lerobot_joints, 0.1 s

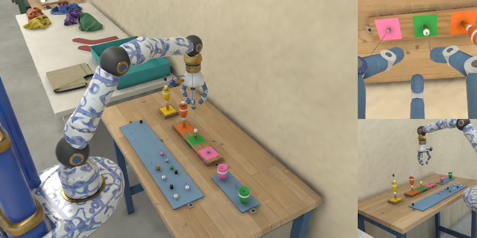R joints 16 30 11 74 -6 76 -43, 576 -82 236, 0 0 -100, 80 61 0, 37, tips 0 -27 147, 23 13 146, -23 13 146. Torso joints 514. Base. Camera -287 -910 979, 56 60 -57, 71 -71 -5
{"j1.pos": 16.5, "j2.pos": 29.9, "j3.pos": 11.3, "j4.pos": 74.1, "j5.pos": -5.7, "j6.pos": 76.3, "j7.pos": -42.6, "grip.pos": 26, "thumb_x.pos": 0.0, "thumb_y.pos": -27.2, "thumb_z.pos": 146.7, "index_x.pos": 22.8, "index_y.pos": 13.1, "index_z.pos": 146.5, "middle_x.pos": -22.8, "middle_y.pos": 13.2, "middle_z.pos": 146.3, "t1.pos": 513.9, "forward.pos": 0.0, "left.pos": 0.0, "turn_left.pos": 0.0}

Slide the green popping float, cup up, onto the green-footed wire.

{"j1.pos": 21.7, "j2.pos": 24.7, "j3.pos": 10.7, "j4.pos": 82.1, "j5.pos": -4.6, "j6.pos": 73.6, "j7.pos": -48.0, "grip.pos": 37, "thumb_x.pos": 0.0, "thumb_y.pos": -34.1, "thumb_z.pos": 146.6, "index_x.pos": 29.3, "index_y.pos": 17.0, "index_z.pos": 146.5, "middle_x.pos": -29.5, "middle_y.pos": 17.1, "middle_z.pos": 146.3, "t1.pos": 513.9, "forward.pos": -0.2, "left.pos": -0.2, "turn_left.pos": 0.0}
